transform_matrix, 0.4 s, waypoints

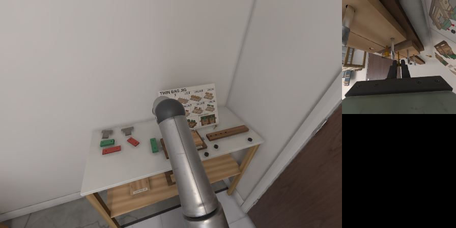R 573 -160 77, -39 -66 -64, 86 -51 0, 11. Base. Camera 16 123 677, 77 -25 -59, -31 -95 0
matrix: 0.320 0.863 -0.391 0.573 0.551 -0.505 -0.665 -0.160 -0.771 -0.002 -0.637 0.077; gripper: 0.011
base: 0.000 0.000 0.000

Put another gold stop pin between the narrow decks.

matrix: 0.320 0.863 -0.390 0.573 0.551 -0.505 -0.665 -0.160 -0.771 -0.002 -0.637 0.068; gripper: 0.000
